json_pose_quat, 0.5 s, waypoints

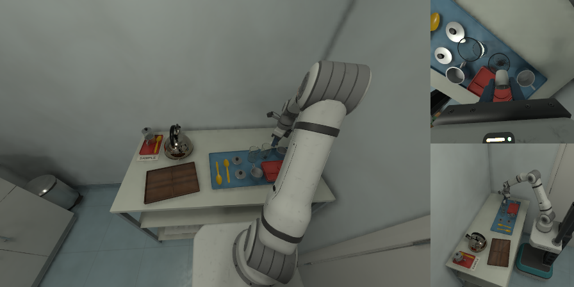R 547 -225 992, 3 3 -100, 70 -71 0, 32. Base. Camera 4 145 1571, 69 -4 -72, -6 -100 0
{"arm": {"position": [0.547, -0.225, 0.992], "rotation": [0.006, -0.925, -0.380, -0.020], "gripper": 0.032}, "base": [0.000, 0.000, 0.000]}

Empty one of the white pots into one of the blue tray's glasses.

{"arm": {"position": [0.475, -0.308, 0.989], "rotation": [-0.064, -0.912, -0.374, 0.157], "gripper": 0.029}}
